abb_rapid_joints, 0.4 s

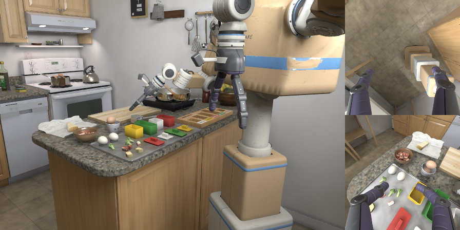R joints -2 31 -26 123 44 -75 101, 421 -373 1093, 67 -25 -70, -34 -94 0, 60, tips 0 -39 146, 0 38 147. L joints 114 47 -102 132 -84 16 -96, 295 285 1222, 0 0 -100, 0 -100 0, 126, tips 0 75 146, 0 -74 147. Torso joints 742. Base. Camera 580 803 1376, -28 -92 -27, -96 28 1
T_ROB_R: MoveAbsJ [-1.9,30.6,-25.7,122.9,43.9,-75.1,101.2], vmax, fine, tool0;
T_ROB_R: g_MoveTo 59.9;
T_ROB_R: Set_thumb [0.0,-38.7,145.7];
T_ROB_R: Set_index [0.0,37.8,146.8];
T_ROB_L: MoveAbsJ [113.9,47.4,-101.7,132.4,-83.7,16.0,-95.7], vmax, fine, tool0;
T_ROB_L: g_MoveTo 126.1;
T_ROB_L: Set_thumb [0.0,74.6,146.0];
T_ROB_L: Set_index [0.0,-74.0,146.6];
Set_torso [742.2];
Set_base [0.0,0.0,0.0];

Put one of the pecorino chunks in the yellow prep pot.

T_ROB_R: MoveAbsJ [-1.9,30.5,-25.6,122.8,43.8,-75.1,101.2], vmax, fine, tool0;
T_ROB_R: g_MoveTo 60.2;
T_ROB_R: Set_thumb [0.0,-38.9,145.7];
T_ROB_R: Set_index [0.0,37.8,146.1];
Set_base [78.1,95.2,-10.7];
